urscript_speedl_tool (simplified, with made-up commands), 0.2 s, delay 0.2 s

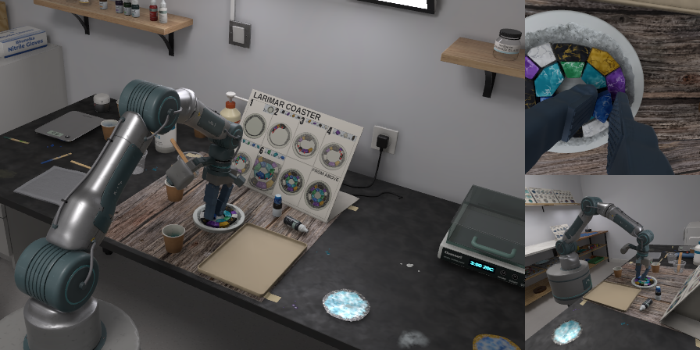R -96 1002 1548, -14 98 -16, -66 -21 -72, 17. Base. Camera 1034, 3 49 87, 100 -5 0

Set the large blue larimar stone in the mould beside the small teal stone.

speedl(in_tool([0.002, -0.003, 0.009, 0.00, 0.00, 0.00]), a=5)
rq_move(214)
set_base([0.000, 0.000, 0.00])
